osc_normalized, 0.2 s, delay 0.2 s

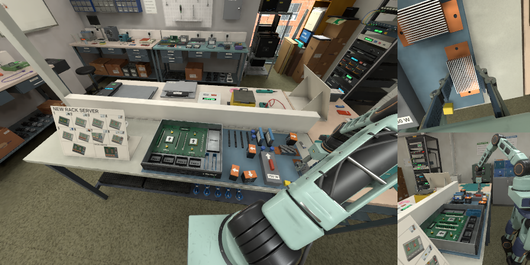R 338 -451 39, 0 0 -100, -13 -99 0, 55. Base. Head -1 47. Camera 0 133 697, 68 -1 -73, -2 -100 0

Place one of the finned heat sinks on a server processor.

[0.024, 0.077, 0.191, 0.000, 0.000, 0.000, 0.36, 0.000, 0.000, 0.000, 0.000, 0.000]
